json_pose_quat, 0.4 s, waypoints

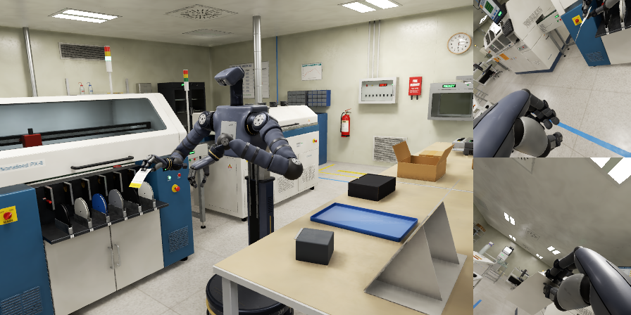R 549 -148 1060, 89 16 -43, 42 7 90, 0, tips 16 41 123, 24 53 125, 7 53 125, -10 43 56, -22 41 51. L 479 202 1035, 8 -6 -100, -82 57 -10, 12, tips 15 -33 124, 21 -60 126, 4 -60 125, -12 -61 121, -28 -63 109. Base. Camera 1338 1400 1428, -66 -73 -19, -74 68 -3
{"right": {"position": [0.549, -0.148, 1.060], "rotation": [0.344, 0.544, 0.646, 0.410], "gripper": 0.000, "thumb": [0.016, 0.041, 0.123], "index": [0.024, 0.053, 0.125], "middle": [0.007, 0.053, 0.125], "ring": [-0.010, 0.043, 0.056], "little": [-0.022, 0.041, 0.051]}, "left": {"position": [0.479, 0.202, 1.035], "rotation": [0.023, -0.462, 0.885, -0.044], "gripper": 0.012, "thumb": [0.015, -0.033, 0.124], "index": [0.021, -0.060, 0.126], "middle": [0.004, -0.060, 0.125], "ring": [-0.012, -0.061, 0.121], "little": [-0.028, -0.063, 0.109]}, "base": [0.000, 0.000, 0.000]}

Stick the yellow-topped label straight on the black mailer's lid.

{"right": {"thumb": [0.016, 0.048, 0.121], "index": [0.022, 0.049, 0.123], "middle": [0.006, 0.050, 0.123], "ring": [-0.010, 0.043, 0.055], "little": [-0.021, 0.041, 0.052]}, "left": {"position": [0.478, 0.202, 1.035], "index": [0.021, -0.059, 0.125]}, "base": [-0.126, 0.000, -0.004]}
